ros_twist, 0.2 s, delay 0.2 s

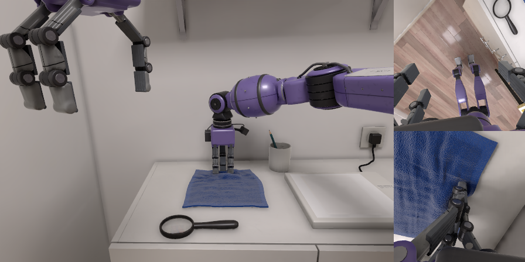R 650 -560 21, 0 0 -100, 46 -89 0, 0. L 549 -5 375, 0 0 -100, 0 -100 0, 128. Camera 286 210 423, 50 -82 -28, -86 -51 -5

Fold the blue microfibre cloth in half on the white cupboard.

right_twist: {linear: {x: -0.010, y: 0.022, z: 0.044}, angular: {x: -0.14, y: -0.04, z: 0.00}}
right_gripper: {position: 0.000}
left_twist: {linear: {x: 0.000, y: 0.000, z: 0.000}, angular: {x: 0.00, y: 0.00, z: 0.00}}
left_gripper: {position: 0.128}
